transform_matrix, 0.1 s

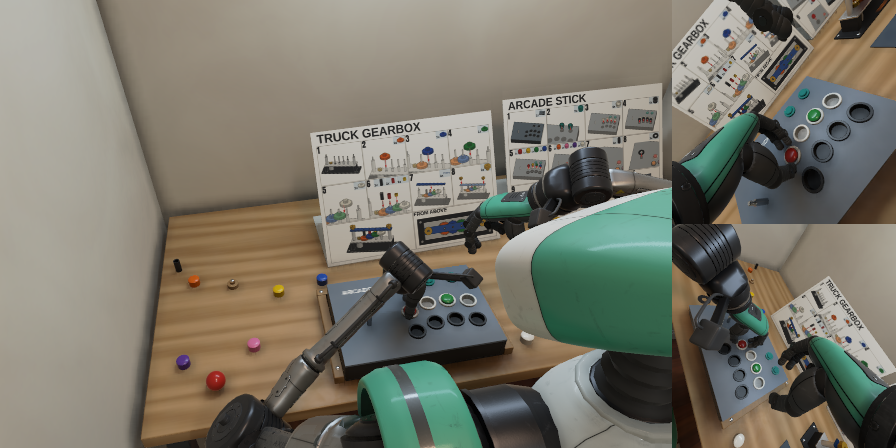R 419 -57 205, 1 0 -100, 79 61 1, 45, tips 15 17 124, 24 76 126, 6 77 125, -10 40 66, -21 39 60. L 444 70 73, 0 1 -100, -94 35 0, 27, tips 15 -26 124, 24 -68 125, 6 -68 125, -10 -43 57, -22 -41 51. Base. Camera -159 308 789, 77 -13 -63, -18 -98 -2
right matrix: -0.607 0.794 0.006 0.419 0.794 0.608 0.001 -0.057 -0.003 0.005 -1.000 0.205; gripper: 0.045; thumb: 0.015 0.017 0.124; index: 0.024 0.076 0.126; middle: 0.006 0.077 0.125; ring: -0.010 0.040 0.066; little: -0.021 0.039 0.060
left matrix: -0.351 -0.936 -0.003 0.444 -0.936 0.351 0.006 0.070 -0.005 0.005 -1.000 0.073; gripper: 0.027; thumb: 0.015 -0.026 0.124; index: 0.024 -0.068 0.125; middle: 0.006 -0.068 0.125; ring: -0.010 -0.043 0.057; little: -0.022 -0.041 0.051
base: 0.000 0.000 0.000

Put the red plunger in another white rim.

right matrix: -0.607 0.794 0.006 0.419 0.794 0.607 0.001 -0.057 -0.003 0.005 -1.000 0.206; thumb: 0.015 0.017 0.125; ring: -0.010 0.040 0.065
left matrix: -0.326 -0.945 -0.003 0.455 -0.945 0.326 0.006 0.086 -0.005 0.005 -1.000 0.096; gripper: 0.040; thumb: 0.015 -0.020 0.124; index: 0.024 -0.074 0.125; middle: 0.006 -0.075 0.125; ring: -0.010 -0.041 0.063; little: -0.022 -0.040 0.056
